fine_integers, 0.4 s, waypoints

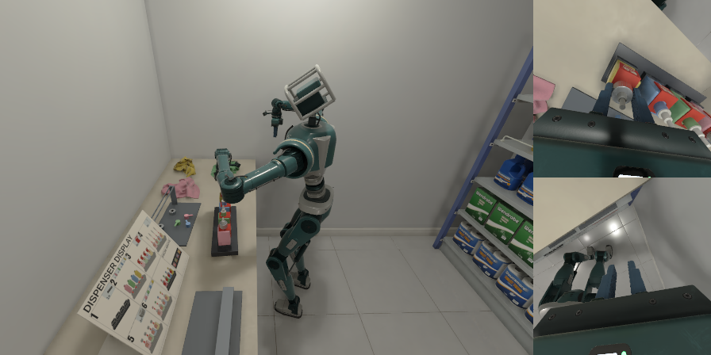R 332 -333 281, 0 0 -100, 18 -98 0, 22. L 388 261 157, 0 1 -100, -72 69 1, 33. Base. Camera -207 1205 883, 31 -81 -50, -93 -38 4
33226,-33289,28142,-31260,-2811,-73,2155,38826,26059,15741,-12285,28912,101,3307,0,0,0

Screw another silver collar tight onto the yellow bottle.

33249,-33290,28145,-31260,-2811,-74,2155,38882,25945,15621,58,31366,45,2846,4,-6,0
